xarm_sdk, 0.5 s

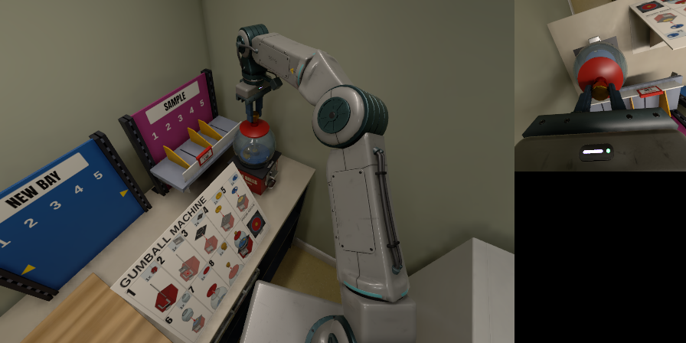R 605 349 327, 1 1 -100, -90 44 0, 30. Base. Head 15 49. Camera -1 172 766, 64 18 -75, 27 -96 0
arm.set_servo_cartesian([604.8, 349.2, 327.3, -179.7, 0.5, -116.1])
arm.set_gripper_position(236)
base.move(0.0, 0.0, 0.0)
head.move(15.5, 48.7)

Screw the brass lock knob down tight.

arm.set_servo_cartesian([605.2, 348.4, 328.4, -179.7, 0.5, -116.1])
arm.set_gripper_position(352)
head.move(15.4, 48.7)
